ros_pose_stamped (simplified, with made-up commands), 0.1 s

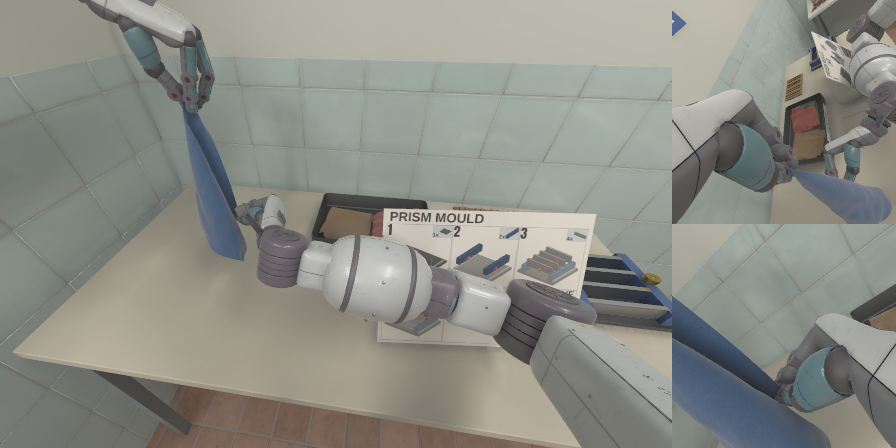R 702 294 188, 33 88 -35, 94 -35 0, 0, tips 18 51 154, 29 63 155, 6 60 154. L 687 317 452, 13 0 -99, -33 94 -5, 0, tips 17 -50 153, 32 -58 154, 6 -64 156. Base. Head 6 40. Camera 211 8 588, 76 7 -64, 10 -100 0
right_pose: {position: {x: 0.7023, y: 0.2939, z: 0.1875}, orientation: {x: -0.675, y: -0.466, z: -0.470, w: 0.326}}
right_gripper: {position: 0.0000}
right_thumb: {thumb_x: 0.0184, thumb_y: 0.0514, thumb_z: 0.1538}
right_index: {index_x: 0.0294, index_y: 0.0630, index_z: 0.1550}
right_middle: {middle_x: 0.0062, middle_y: 0.0603, middle_z: 0.1537}
left_pose: {position: {x: 0.6873, y: 0.3167, z: 0.4524}, orientation: {x: -0.169, y: 0.983, z: -0.013, w: 0.066}}
left_gripper: {position: 0.0000}
left_thumb: {thumb_x: 0.0174, thumb_y: -0.0500, thumb_z: 0.1533}
left_index: {index_x: 0.0320, index_y: -0.0584, index_z: 0.1536}
left_middle: {middle_x: 0.0057, middle_y: -0.0637, middle_z: 0.1562}
base: {forward: 0.0000, left: 0.0000, turn_left: 0.000}
head: {pan: 0.098, tilt: 0.699}

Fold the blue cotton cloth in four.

right_pose: {position: {x: 0.7025, y: 0.2937, z: 0.1875}, orientation: {x: -0.675, y: -0.466, z: -0.470, w: 0.326}}
right_thumb: {thumb_x: 0.0248, thumb_y: 0.0821, thumb_z: 0.1409}
right_index: {index_x: 0.0286, index_y: 0.0423, index_z: 0.1462}
right_middle: {middle_x: 0.0069, middle_y: 0.0521, middle_z: 0.1493}
left_pose: {position: {x: 0.6873, y: 0.3167, z: 0.4525}, orientation: {x: -0.170, y: 0.983, z: -0.013, w: 0.066}}
left_gripper: {position: 0.0006}
left_thumb: {thumb_x: 0.0244, thumb_y: -0.0786, thumb_z: 0.1419}
left_index: {index_x: 0.0281, index_y: -0.0436, index_z: 0.1465}
left_middle: {middle_x: 0.0067, middle_y: -0.0520, middle_z: 0.1504}
base: {forward: 0.0001, left: 0.0000, turn_left: 0.000}
